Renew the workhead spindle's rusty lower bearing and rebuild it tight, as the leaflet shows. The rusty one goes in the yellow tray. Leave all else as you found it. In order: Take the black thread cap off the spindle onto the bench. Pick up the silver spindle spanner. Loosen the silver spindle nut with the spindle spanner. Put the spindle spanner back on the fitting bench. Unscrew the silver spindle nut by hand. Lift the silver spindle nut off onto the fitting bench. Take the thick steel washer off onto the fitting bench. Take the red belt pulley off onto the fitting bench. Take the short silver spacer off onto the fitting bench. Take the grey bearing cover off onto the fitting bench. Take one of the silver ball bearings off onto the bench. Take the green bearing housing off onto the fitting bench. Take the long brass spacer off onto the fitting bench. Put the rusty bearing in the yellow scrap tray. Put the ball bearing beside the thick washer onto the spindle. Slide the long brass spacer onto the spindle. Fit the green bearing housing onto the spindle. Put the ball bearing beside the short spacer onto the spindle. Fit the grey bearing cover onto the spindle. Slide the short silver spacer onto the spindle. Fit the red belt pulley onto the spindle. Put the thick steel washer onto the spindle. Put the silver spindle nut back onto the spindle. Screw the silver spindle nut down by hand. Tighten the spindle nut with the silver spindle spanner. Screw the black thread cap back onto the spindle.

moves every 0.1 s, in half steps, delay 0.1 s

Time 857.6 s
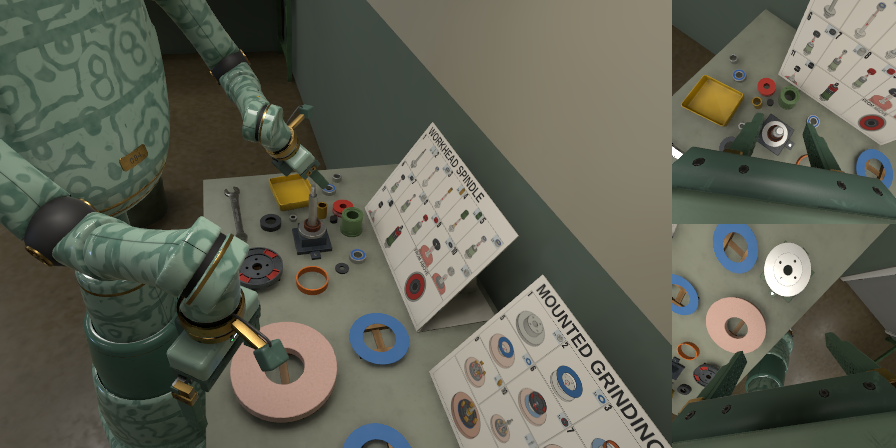C541 R474633327501600500463500407110e416604363 L497653463547581535561500421056e442608511

L497568502
L498580501
L500584500
L500582500
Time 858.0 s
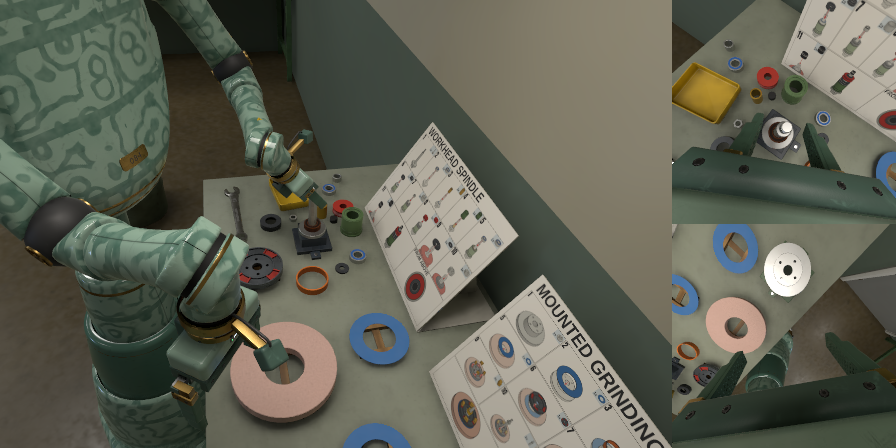C541 R474633327500600500463500407110e416604363 L497670463546581536561501421056e444608509

L497572499
L497558499
L497544499
L500530500
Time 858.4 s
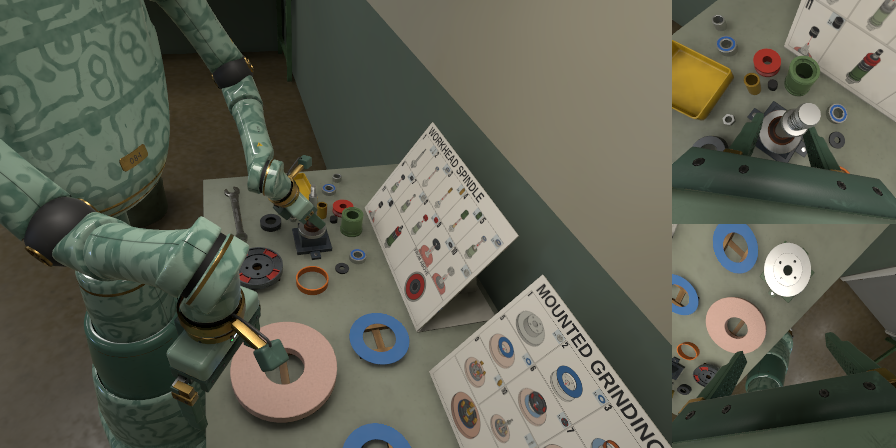C541 R474633327500600500463500407110e416604363 L496683463546581536561501421056e444609505

L500516500
hold
hold
L498498501500500500460
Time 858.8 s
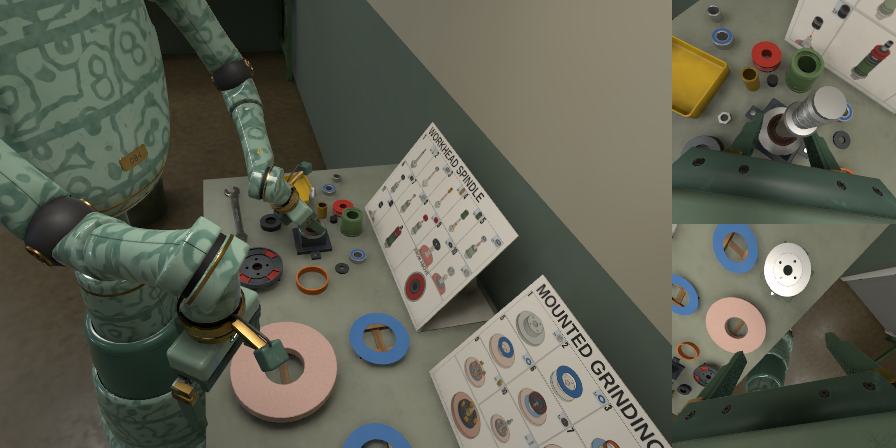C541 R474633327500600500463500407110e416604363 L496685463546581536561500420056e445609504

L498498501500500500460
L500500500500500500460
L500500500500500500490
L500500500500500500490
L500500500500500500490
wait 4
L500470500
